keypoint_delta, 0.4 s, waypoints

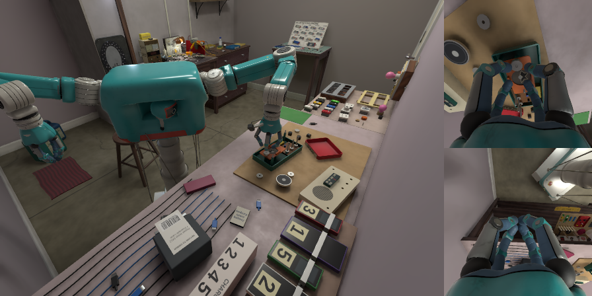R -561 421 520, 1 100 0, 99 -1 16, 5, tips 0 -9 124, 9 0 124, 0 9 123, -9 0 123. L 172 498 674, -1 100 0, -94 -1 33, 32, tips 0 23 123, 22 0 123, 0 -23 123, -23 0 123. Base. Camera 598, -1 60 80, 100 2 0

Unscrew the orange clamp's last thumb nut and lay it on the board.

R500500500504500500496500499t500500500i500500500m500500499r500500500 L500513497504500519494501482t500500500i500500500m500500500r501500499 B500500500
